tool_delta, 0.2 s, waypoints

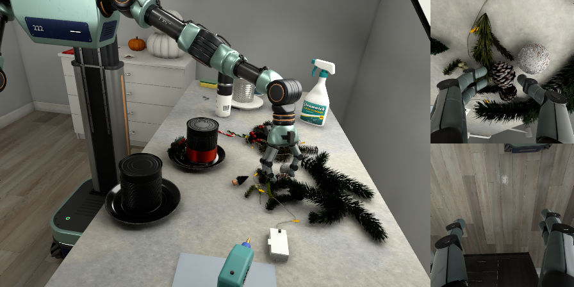R -825 512 682, 0 100 0, 99 0 -14, 126, tips 0 -75 146, 12 74 147, -12 74 147. L 225 464 685, 10 97 -24, 93 0 38, 52, tips 0 35 146, 12 -34 147, -12 -34 147. Camera 505, 3 48 88, 100 -7 0

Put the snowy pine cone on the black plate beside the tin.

R501499500500500500500 L503500511499500500499t500500500i500501500m500501500
